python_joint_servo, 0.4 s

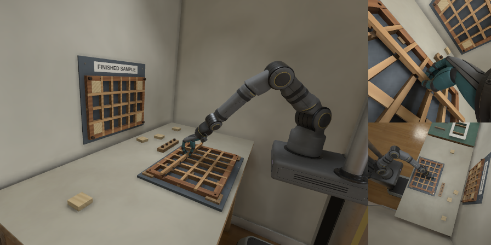R joints -42 47 -27 102 -25 2 53, 554 134 846, 1 -6 -100, 100 -3 1, 7, tips 13 30 104, 20 50 105, 5 49 105. Torso joints 581. Base. Camera 247 910 1236, 39 -88 -27, -90 -43 9
arm.servo_j([-0.730, 0.823, -0.472, 1.780, -0.430, 0.034, 0.929])
arm.gripper.move(0.007)
arm.move_thumb(0.013, 0.030, 0.104)
arm.move_index(0.020, 0.050, 0.105)
arm.move_middle(0.005, 0.049, 0.105)
torso.move(0.581)
base.move(0.000, 0.000, 0.000)

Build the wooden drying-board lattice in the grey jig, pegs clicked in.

arm.servo_j([-0.685, 0.817, -0.435, 1.792, -0.485, -0.021, 0.869])
arm.gripper.move(0.000)
arm.move_thumb(0.014, 0.047, 0.098)
arm.move_index(0.019, 0.043, 0.103)
arm.move_middle(0.005, 0.041, 0.101)
